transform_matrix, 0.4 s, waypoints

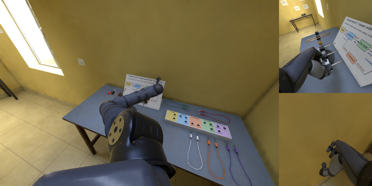R 451 -302 203, 68 19 -71, 26 -96 0, 25, tips 16 19 107, 16 74 107, 6 44 74, -10 41 66, -22 39 59. L 199 727 238, 19 35 -92, 87 -49 0, 16, tips 15 -25 124, 15 -68 126, 7 -43 74, -10 -40 66, -21 -39 59. Base. Head 82 36. Camera 62 87 767, 11 80 -59, 99 -14 0
right matrix: 0.682 0.263 0.682 0.451 0.186 -0.965 0.186 -0.302 0.707 0.000 -0.707 0.203; gripper: 0.025; thumb: 0.016 0.019 0.107; index: 0.016 0.074 0.107; middle: 0.006 0.044 0.074; ring: -0.010 0.041 0.066; little: -0.022 0.039 0.059
left matrix: 0.451 0.871 0.192 0.199 0.798 -0.491 0.350 0.727 0.400 -0.005 -0.917 0.238; gripper: 0.016; thumb: 0.015 -0.025 0.124; index: 0.015 -0.068 0.126; middle: 0.007 -0.043 0.074; ring: -0.010 -0.040 0.066; little: -0.021 -0.039 0.059
base: 0.000 0.000 0.000
head: 1.434 0.629

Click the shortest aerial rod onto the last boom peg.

right matrix: 0.682 0.263 0.682 0.451 0.186 -0.965 0.186 -0.303 0.707 0.000 -0.707 0.202; thumb: 0.016 0.019 0.106; index: 0.017 0.075 0.107; middle: 0.007 0.044 0.074; little: -0.021 0.039 0.059
left matrix: 0.468 0.871 0.149 0.200 0.827 -0.491 0.274 0.729 0.312 -0.005 -0.950 0.242; gripper: 0.003; thumb: 0.016 -0.033 0.124; index: 0.016 -0.058 0.126
